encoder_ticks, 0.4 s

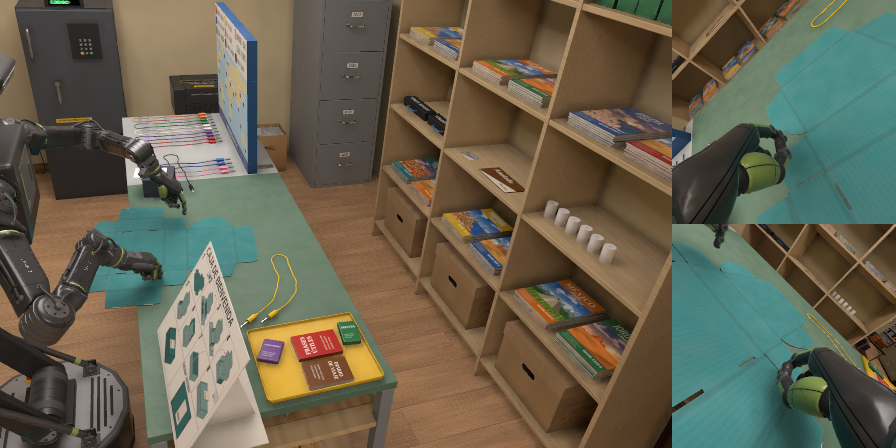R joints 38 58 -71 139 11 -71 69, 375 -152 865, 15 4 -99, 96 23 15, 0, tips 33 77 96, 25 83 126, 5 40 64, -10 37 59, -22 37 54. L joints 60 50 -66 115 50 -82 55, 465 186 910, -16 2 -99, -98 9 16, 0, tips 33 -78 95, 28 -103 124, 5 -40 64, -10 -37 59, -22 -37 55. Torso joints 429. Base. Camera 380 -1536 1899, 33 79 -52, 94 -34 7
2482,2708,1236,3625,2172,1235,2829,0,33,77,96,25,83,126,5,40,64,-10,37,59,-22,37,54,2728,2616,1301,3362,2620,1114,2670,0,33,-78,95,28,-103,124,5,-40,64,-10,-37,59,-22,-37,55,429,0,0,2048

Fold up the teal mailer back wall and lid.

2478,2678,1219,3632,2136,1219,2831,0,33,79,95,28,105,123,5,40,64,-10,37,59,-22,37,54,2747,2596,1304,3333,2646,1097,2651,0,34,-78,95,29,-110,121,5,-40,64,-10,-38,59,-22,-37,55,429,0,0,2048
